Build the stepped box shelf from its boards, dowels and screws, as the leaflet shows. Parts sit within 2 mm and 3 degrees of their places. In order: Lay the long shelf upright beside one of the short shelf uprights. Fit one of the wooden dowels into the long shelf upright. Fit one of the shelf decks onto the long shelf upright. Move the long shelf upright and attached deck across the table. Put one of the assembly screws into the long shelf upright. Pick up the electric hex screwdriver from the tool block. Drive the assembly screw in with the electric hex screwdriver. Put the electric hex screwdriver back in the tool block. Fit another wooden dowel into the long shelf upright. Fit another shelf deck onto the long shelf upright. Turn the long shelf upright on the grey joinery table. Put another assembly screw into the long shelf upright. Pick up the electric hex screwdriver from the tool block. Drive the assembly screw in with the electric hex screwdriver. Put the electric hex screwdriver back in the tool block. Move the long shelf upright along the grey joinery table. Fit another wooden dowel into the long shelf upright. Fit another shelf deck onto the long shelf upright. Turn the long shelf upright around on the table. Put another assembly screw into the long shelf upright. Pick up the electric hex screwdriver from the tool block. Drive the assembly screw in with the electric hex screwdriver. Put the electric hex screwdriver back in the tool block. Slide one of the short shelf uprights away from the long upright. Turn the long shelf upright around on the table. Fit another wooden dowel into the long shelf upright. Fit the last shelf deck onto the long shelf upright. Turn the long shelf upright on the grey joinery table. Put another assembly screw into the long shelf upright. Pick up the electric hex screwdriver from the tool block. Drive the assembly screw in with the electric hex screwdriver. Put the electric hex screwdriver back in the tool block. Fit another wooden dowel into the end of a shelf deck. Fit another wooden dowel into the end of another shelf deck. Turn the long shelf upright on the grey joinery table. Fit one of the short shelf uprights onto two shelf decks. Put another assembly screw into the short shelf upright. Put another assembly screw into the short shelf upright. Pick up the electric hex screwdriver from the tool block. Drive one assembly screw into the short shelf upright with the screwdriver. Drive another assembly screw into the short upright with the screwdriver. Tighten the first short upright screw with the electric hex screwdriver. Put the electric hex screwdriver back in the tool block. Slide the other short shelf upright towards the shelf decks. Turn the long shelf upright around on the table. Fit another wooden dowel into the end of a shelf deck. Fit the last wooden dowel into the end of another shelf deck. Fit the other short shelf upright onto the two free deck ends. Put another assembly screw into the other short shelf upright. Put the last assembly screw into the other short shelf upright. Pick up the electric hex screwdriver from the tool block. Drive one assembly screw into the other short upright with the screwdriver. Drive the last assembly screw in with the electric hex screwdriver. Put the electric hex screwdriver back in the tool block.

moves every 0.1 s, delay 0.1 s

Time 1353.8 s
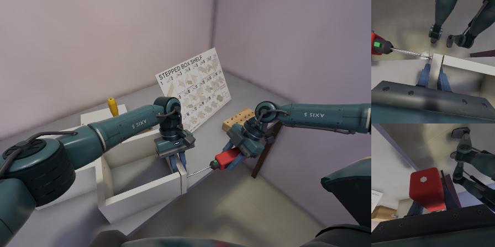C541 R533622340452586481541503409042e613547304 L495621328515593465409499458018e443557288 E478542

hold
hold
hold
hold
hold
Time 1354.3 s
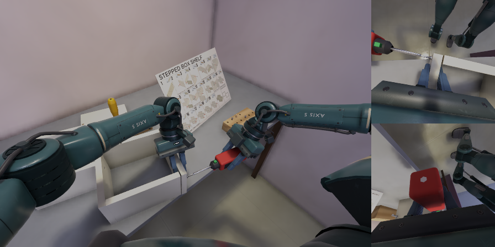C541 R533622340452586481541503409042e613547304 L495621328515593465409499458018e443557288 E478542

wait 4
R493498496 L509500501
hold
hold
hold
R493498495
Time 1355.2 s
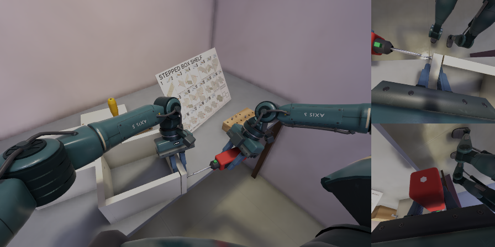C541 R533622340452586481541503409042e613547304 L495621328515593465409499458018e443557288 E478542

hold
hold
hold
hold
hold
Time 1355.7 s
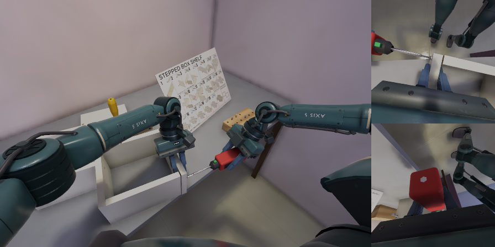C541 R533623340451585481541504409042e613547304 L495621328515593465409499458018e443557288 E478542

hold
hold
R493499495
L509500502
hold
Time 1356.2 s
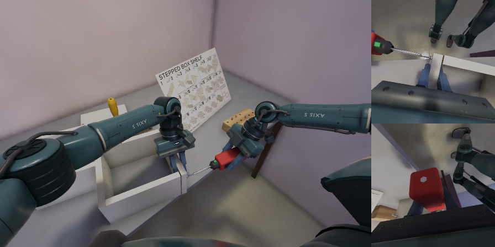C541 R533622340452586481541503409042e613547304 L495621328515593465409499458018e443557288 E478542

R492498495
hold
hold
R492499495
hold
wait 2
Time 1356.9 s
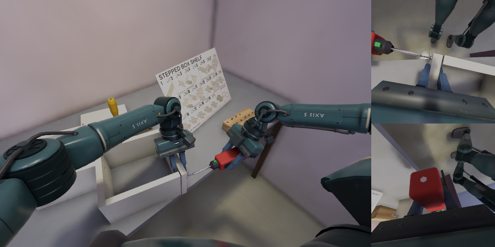C541 R533622340452586481541503409042e612547304 L495621329515593465409499458018e443557288 E478542

hold
hold
hold
hold
hold
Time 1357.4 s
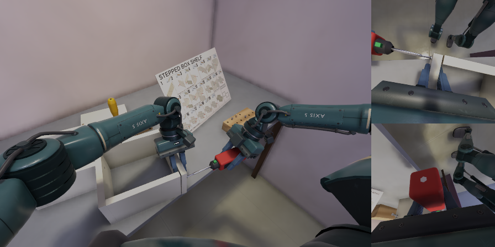C541 R533623340451585481541504409042e613547304 L495621329515593465409499458018e443557288 E478542

hold
hold
hold
hold
hold
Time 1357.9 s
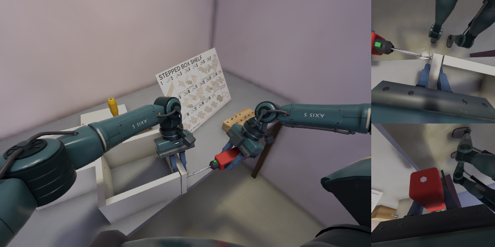C541 R533622340452586481541503409042e613547304 L495621329515593465409499458018e443557288 E478542

R492498495
hold
hold
hold
hold
